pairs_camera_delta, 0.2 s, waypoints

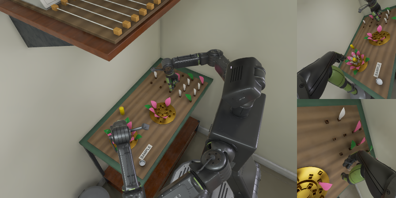R 160 -73 1446, 18 92 35, 24 -38 89, 20, tips 15 29 124, 24 64 125, 6 64 125, -10 40 66, -22 39 59. L -113 178 996, 4 63 78, 31 73 -61, 96, tips 15 12 123, 21 -106 124, 4 -106 125, -13 -107 122, -28 -104 102. Base. Camera 1192, -4 -63 -78

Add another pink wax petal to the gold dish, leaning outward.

R: position x=+5 y=-23 z=+19 rotation rx=-0.4 ry=-7.2 rz=-5.5 grip=+1 thumb thumb_x=+0 thumb_y=+0 thumb_z=+0 middle middle_x=+0 middle_y=+0 middle_z=+0 ring ring_x=+0 ring_y=+0 ring_z=+0 little little_x=+0 little_y=+0 little_z=+0 | L: position x=+0 y=+0 z=+0 thumb thumb_x=+0 thumb_y=+0 thumb_z=+0 | base forward=+0 left=+0 turn_left=+0.0
